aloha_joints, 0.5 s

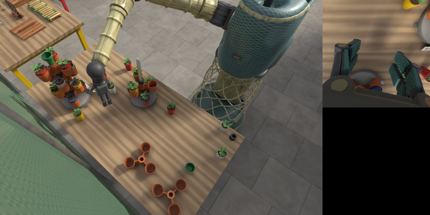R joints 120 47 40 81 112 65 41, 864 -468 205, 8 -3 -100, -33 -94 0, 74. Torso joints 581. Base. Camera 1122 172 1129, -39 -32 -86, -63 78 0
[2.100, 0.815, 0.702, 1.406, 1.961, 1.135, 0.712, 0.66, 0.581, 0.000, 0.000, 0.000]

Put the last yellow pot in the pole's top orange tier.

[2.033, 0.794, 0.724, 1.284, 1.986, 1.127, 0.628, 0.66, 0.580, 0.000, 0.000, -0.001]
